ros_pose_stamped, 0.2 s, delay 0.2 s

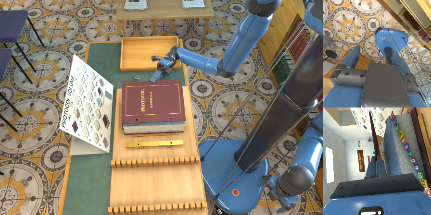R 396 -444 153, 89 44 -10, -6 -12 -99, 5. L 269 281 167, 0 0 -100, 0 -100 0, 94. Base. Camera 743 282 1105, -27 -49 -83, -88 48 1
right_pose: {position: {x: 0.3959, y: -0.4445, z: 0.1529}, orientation: {x: -0.646, y: 0.367, z: -0.375, w: 0.554}}
right_gripper: {position: 0.0046}
left_pose: {position: {x: 0.2694, y: 0.2811, z: 0.1667}, orientation: {x: 1.000, y: 0.000, z: 0.000, w: 0.000}}
left_gripper: {position: 0.0940}
base: {forward: 0.0000, left: 0.0000, turn_left: 0.000}

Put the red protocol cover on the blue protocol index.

right_pose: {position: {x: 0.3955, y: -0.4437, z: 0.1479}, orientation: {x: -0.640, y: 0.368, z: -0.375, w: 0.561}}
right_gripper: {position: 0.0000}
base: {forward: 0.0000, left: -0.0001, turn_left: 0.000}
